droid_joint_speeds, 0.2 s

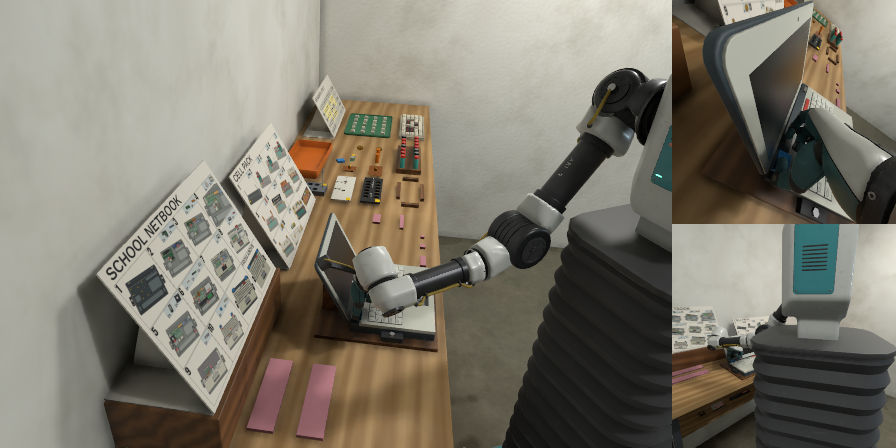R joints 29 0 53 -34 -96 122, 480 -339 41, 11 -4 -99, -50 -87 -2, 18, tips 16 24 104, 17 71 108, 7 43 74, -10 40 66, -22 39 59. Torso joints 450. Base. Camera 901 504 810, -34 -80 -50, -93 38 3

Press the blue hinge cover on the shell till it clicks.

[0.00, 0.00, 0.01, 0.00, 0.00, 0.00, 0.78, 0.000, -0.007, 0.006, 0.000, 0.000, 0.000, 0.000, 0.000, 0.000, 0.000, 0.000, 0.000, 0.000, 0.000, 0.000, -0.001, 0.000, 0.000, 0.00]
